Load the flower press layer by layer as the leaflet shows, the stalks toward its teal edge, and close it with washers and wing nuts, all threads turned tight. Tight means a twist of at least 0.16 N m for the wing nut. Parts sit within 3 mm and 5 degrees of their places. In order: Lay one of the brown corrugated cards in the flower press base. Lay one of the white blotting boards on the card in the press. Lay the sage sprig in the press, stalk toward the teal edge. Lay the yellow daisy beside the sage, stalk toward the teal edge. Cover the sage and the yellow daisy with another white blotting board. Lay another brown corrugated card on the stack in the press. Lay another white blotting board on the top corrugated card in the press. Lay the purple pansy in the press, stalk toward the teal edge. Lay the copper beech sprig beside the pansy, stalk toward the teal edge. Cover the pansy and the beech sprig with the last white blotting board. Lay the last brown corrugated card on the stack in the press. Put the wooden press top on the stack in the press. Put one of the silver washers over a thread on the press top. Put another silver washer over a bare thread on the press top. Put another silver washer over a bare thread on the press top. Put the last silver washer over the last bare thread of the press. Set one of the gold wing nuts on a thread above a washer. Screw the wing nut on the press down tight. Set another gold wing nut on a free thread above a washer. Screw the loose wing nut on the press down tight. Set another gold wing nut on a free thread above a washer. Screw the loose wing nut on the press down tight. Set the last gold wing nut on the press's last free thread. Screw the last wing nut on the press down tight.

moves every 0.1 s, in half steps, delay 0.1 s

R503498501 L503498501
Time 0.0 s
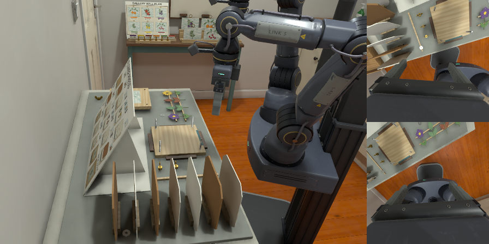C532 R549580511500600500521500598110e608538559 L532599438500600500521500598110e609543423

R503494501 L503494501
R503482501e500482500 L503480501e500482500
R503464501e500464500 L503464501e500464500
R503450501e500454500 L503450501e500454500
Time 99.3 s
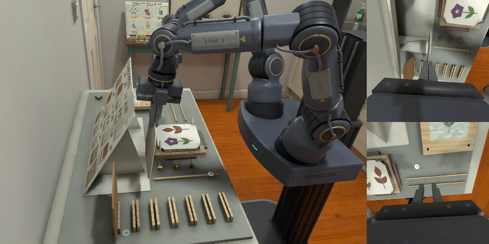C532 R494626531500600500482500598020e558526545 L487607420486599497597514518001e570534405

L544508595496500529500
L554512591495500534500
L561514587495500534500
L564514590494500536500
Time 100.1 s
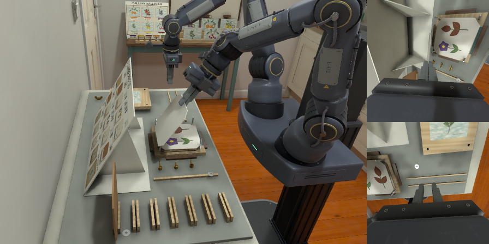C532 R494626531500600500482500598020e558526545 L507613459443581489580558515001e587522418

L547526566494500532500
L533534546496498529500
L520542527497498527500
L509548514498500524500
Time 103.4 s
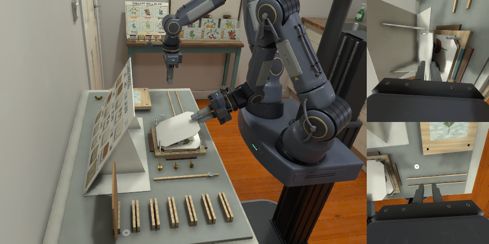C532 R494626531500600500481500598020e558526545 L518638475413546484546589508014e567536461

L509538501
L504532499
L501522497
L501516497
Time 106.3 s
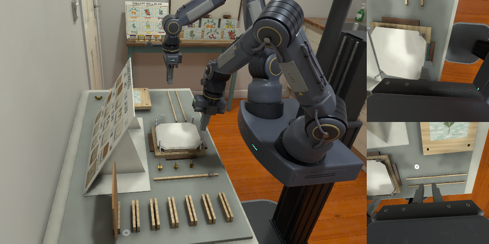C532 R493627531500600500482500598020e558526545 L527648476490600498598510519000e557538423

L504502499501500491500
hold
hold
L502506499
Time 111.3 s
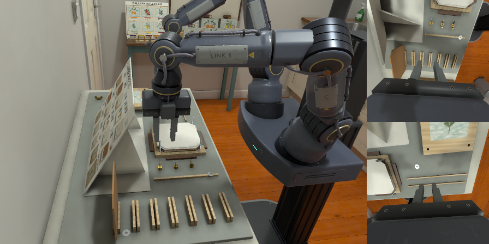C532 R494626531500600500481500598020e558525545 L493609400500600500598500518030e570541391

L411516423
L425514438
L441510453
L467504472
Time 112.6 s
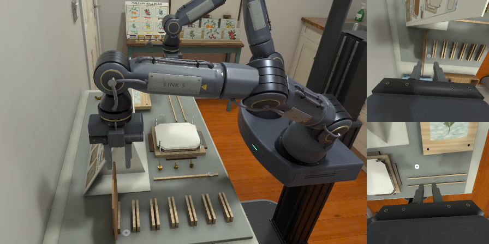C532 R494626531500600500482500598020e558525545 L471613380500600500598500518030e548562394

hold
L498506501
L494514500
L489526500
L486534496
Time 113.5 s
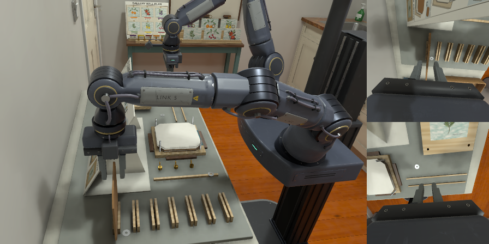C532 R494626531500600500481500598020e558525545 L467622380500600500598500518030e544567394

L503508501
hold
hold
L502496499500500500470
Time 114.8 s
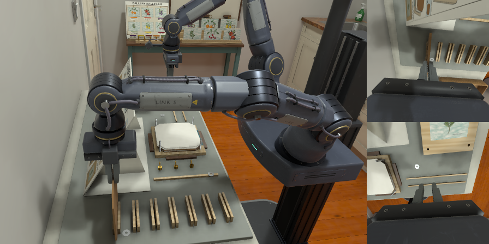C532 R494626531500600500481500598020e558525545 L467625380500600500598500518003e544568394

L517438505
L532438508
L555452510
L575476514
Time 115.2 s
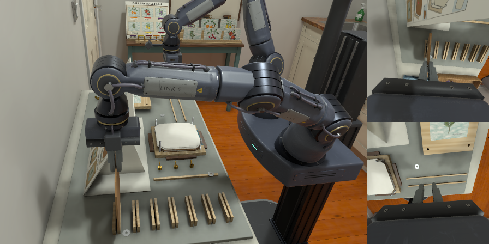C532 R494626531500600500481500598020e558525545 L470614381500600500598500518003e547562394

L584486521e585434465
L577488538501500502500
L561486559501500504500
L534488579499500504500
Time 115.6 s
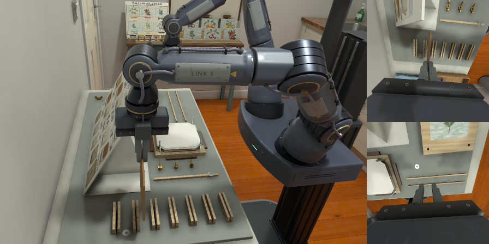C532 R494626531501600500481500598020e558526545 L485610385499600499598501518003e565547388

L511488598498500507500
L493488606499500509500
L489488612498500513500
L496492608498500513500
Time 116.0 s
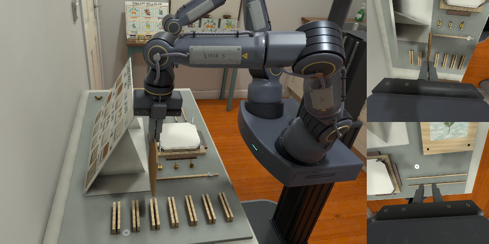C532 R494626531500600500482500598020e558526545 L488608404494600499598507518003e569540393

L507496608498500518500
L519500606497500522500
L532502597495500527500
L546508594494500532500
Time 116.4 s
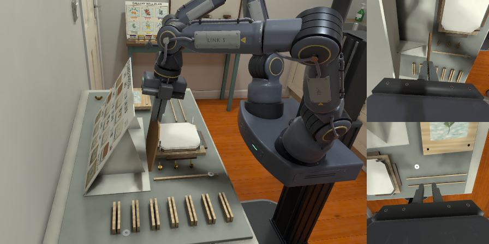C532 R494626531500600500481500598020e558525545 L488607424483599497597517518003e572535400

L556512591495500534500e544468523
L559514589495502534500
L561514589495502534500
L561512589495500534500
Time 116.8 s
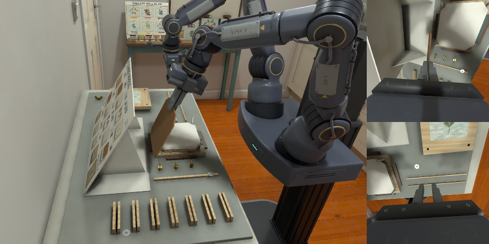C532 R494626531500600500481500598020e558525545 L499610446458590492589543516003e581528405

L561512587494498536500
L557514584494498536500
L551518571494500532500
L540526558496500529500
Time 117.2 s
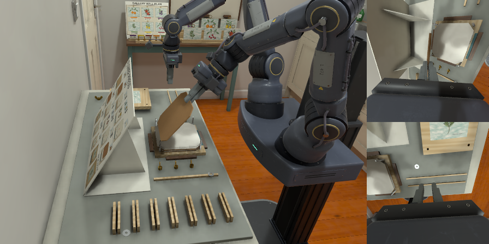C532 R494626531500600500482500598020e558525545 L512613465436576488575565514003e582524416

L530536542496500529500
L516544522496500525500
L508550510497500522500
L503554503497500522500
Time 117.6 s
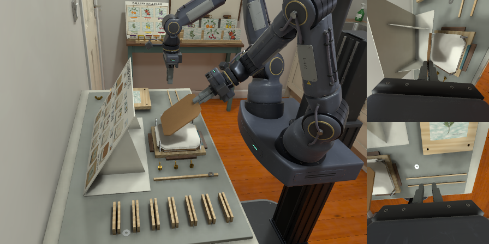C532 R494626531500600500481500598020e558525545 L518620474422561485560579511003e574526431

L502550499497500522500
L502542499498500518500
L502526499500500511500
L502512499499500504500
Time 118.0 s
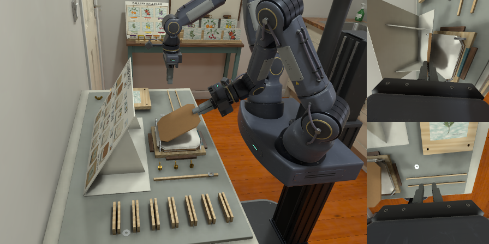C532 R494626531500600500481500598020e558525545 L518631475414549484548587509003e563534446

hold
hold
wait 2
L503500497
L502500495500498500500
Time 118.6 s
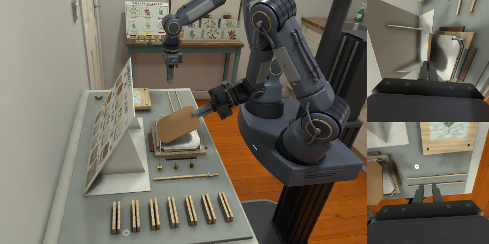C532 R494626531500600500481500598020e558525545 L517632475413547484546588508003e561536448

hold
L501498497
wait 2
L501502497
L499506498
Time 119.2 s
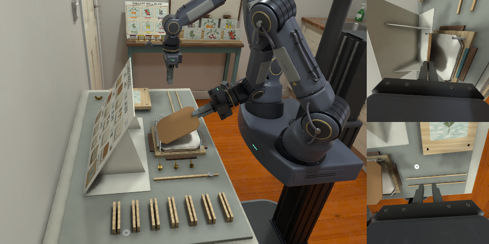C532 R494626531500600500481500598020e558525545 L517633474413547484546588509003e561536448

L497508499
L498508501500500500511
hold
hold
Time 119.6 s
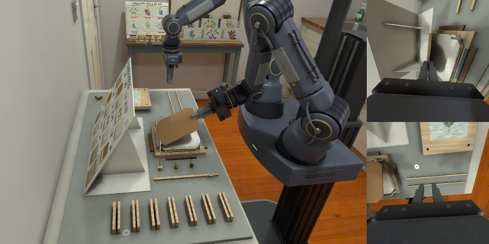C532 R494626531500600500481500598020e558525545 L517634474413547483546588509003e560537449

L504500499
L504502499
L506510500
L511522500
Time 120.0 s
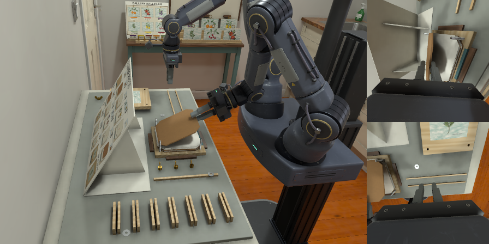C532 R494626531500600500481500598020e558525545 L517635474413547484546588509014e559537450

L515532501
L513538502e472538529
L508538499
L504534499
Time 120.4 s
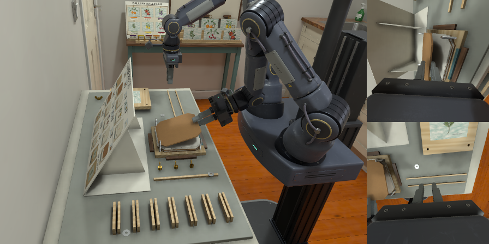C532 R494626531500600500481500598020e558526545 L519640475413547484546588509014e555543455

L501524497
L502516499
L506508500
L513500502
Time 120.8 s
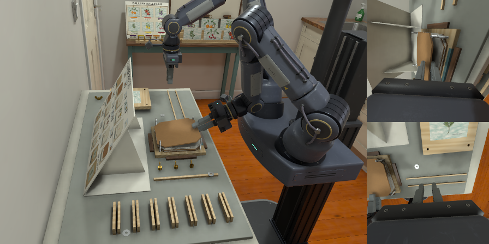C532 R494626531500600500481500598020e558526545 L519647475413547483546588509014e552548458

L522498503
L527498503
L524498502
L518498502
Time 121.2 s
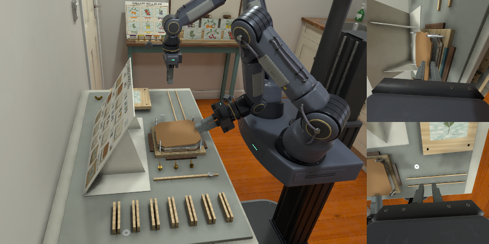C532 R494626531500600500481500598020e558526545 L523647475413547483546588509014e552548461

L511500500
hold
hold
L501498497
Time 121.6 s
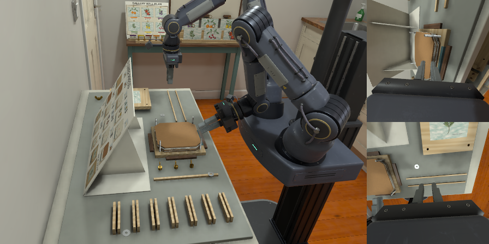C532 R494626531500600500481500598020e558526545 L525647476413547484546588509014e553548462

B499500500
B492499500
B480497499
B465496498
B453494496
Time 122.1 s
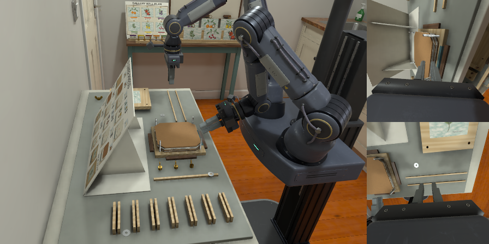C532 R496627532501600500482500598020e562525546 L528647477414548484547588509014e556548463

B445493496
B440492496
B439493496
B444493496
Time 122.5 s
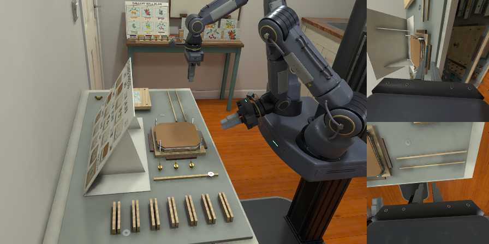C532 R519626541500600500483500598020e584525554 L549647485413547485547588508014e577548471

B451494496
B462495497
B476497498
hold
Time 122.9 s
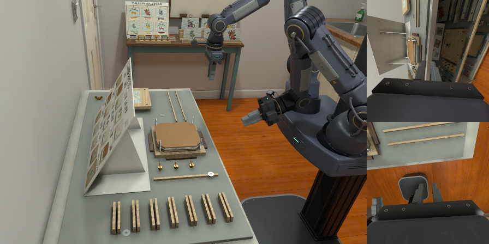C532 R538626548500600500484500599020e604526561 L568647492413547485547588508014e597548478

hold
hold
hold
hold
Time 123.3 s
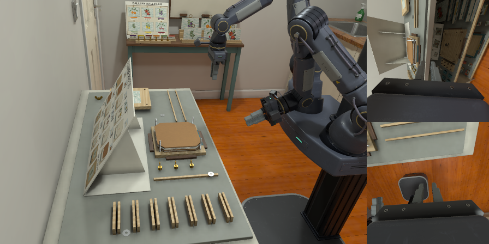C532 R541627549500600500484500599020e606526562 L571647493413547486547588508014e599548479

R496502499501490504540 L493492492502502495540
R480508499500476506540 L474488482507502489540
R459514498502456512540 L449478463513502478540
R444520497502440518540 L430470453516506469540
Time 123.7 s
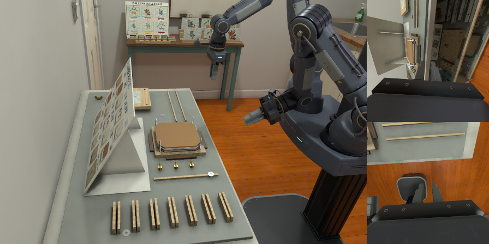C532 R540627549498600500476499597020e605526562 L569646492415551487550586509014e599545473

R433524496504432524540 L419462444518508462540
R434524498506434528540 L419462444520508461540
R438520499504444530536 L430464453518508468540e564464411
R448516497504458528500 L444470463516506473540e546478456
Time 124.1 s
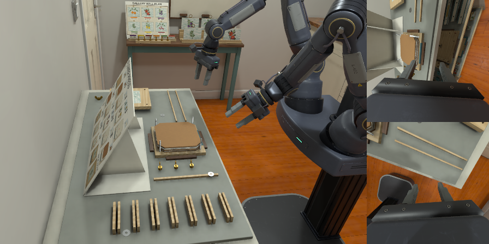C532 R526632549483599499436490576059e599529563 L552639481431572498571569517069e609533440

R453514500502464529500 L451472469513506476500e525492463
R453512498503468531500 L449472469513506478500e503512442
R451514498504470535500 L448474468513506478500e486532418
R450514497505472537500 L449474465513504476500e477546417
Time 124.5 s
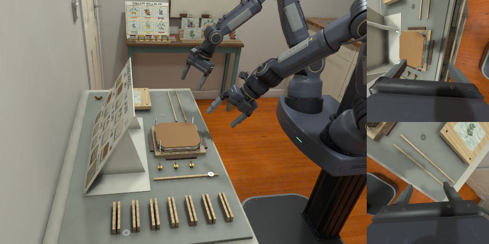C532 R515636549464593493421473555080e595532566 L540633473445583509582553520109e615531429

R442514497506472540500 L446472462513506472500e471552425
R429518498512470551500 L433464456518508466500e458564436
R418520497516470562500 L422458449521508463500
R422518496516474562500e433542443 L425460450520508465500
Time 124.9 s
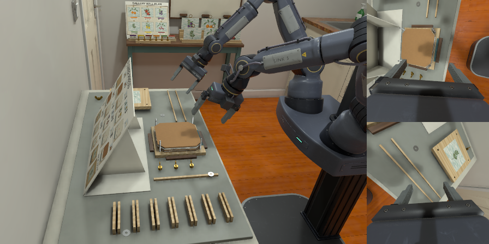C532 R502640548440579488423447536080e590536566 L528627465463591519592533522109e609542413

R430514500519480559500e430552440 L431460455518508468500
R429512502523484560500 L442464463516506473500
R422514500527484565500 L453470468512504479500
R430514500528484560500 L469482479506504487500
